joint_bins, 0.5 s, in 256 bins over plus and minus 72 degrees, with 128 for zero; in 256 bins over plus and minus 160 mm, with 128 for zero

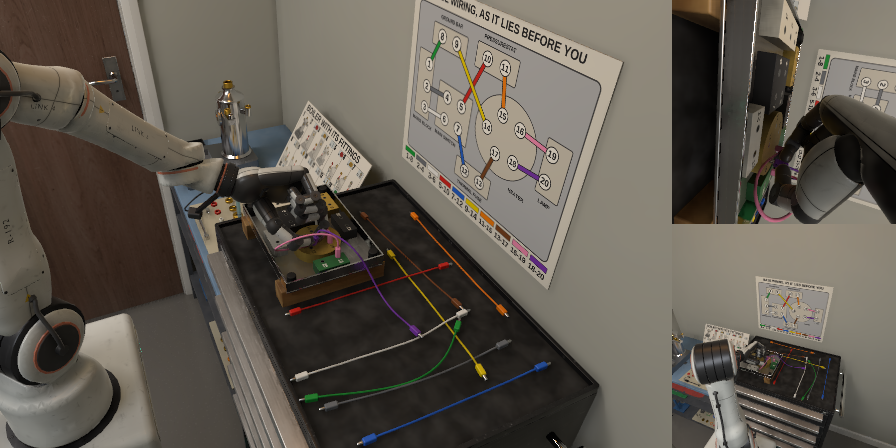R joints -39 1 135 -108 64 43, 548 96 88, 36 -78 -52, 91 42 0, 0, tips 24 53 154, 26 78 157, 9 64 90, -14 61 80, -32 59 73. Torso joints 527. Base. Camera 238 -651 740, 34 72 -60, 91 -42 0

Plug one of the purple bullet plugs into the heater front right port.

126 128 128 129 130 128 0 128 129 127 128 127 128 128 128 128 128 129 127 128 128 128 128 128 128 128
